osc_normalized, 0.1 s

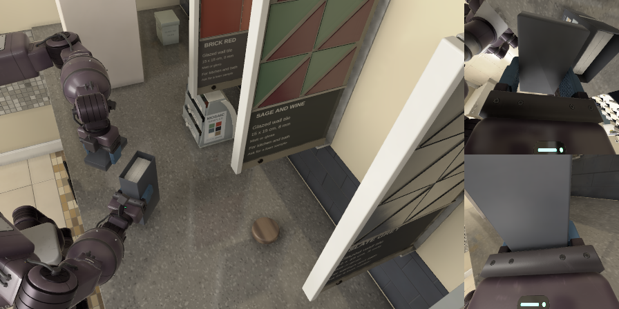R 550 -225 1080, 70 70 12, 71 -71 1, 58. L 478 -164 1204, 1 1 -100, 71 -71 0, 67. Camera 429 -949 2077, 34 56 -76, 90 -42 9

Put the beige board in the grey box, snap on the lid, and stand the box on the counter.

[0.000, 0.001, 0.000, 0.000, 0.000, 0.000, -0.03, 0.024, -0.025, -0.004, -0.004, -0.014, 0.000, -0.22]
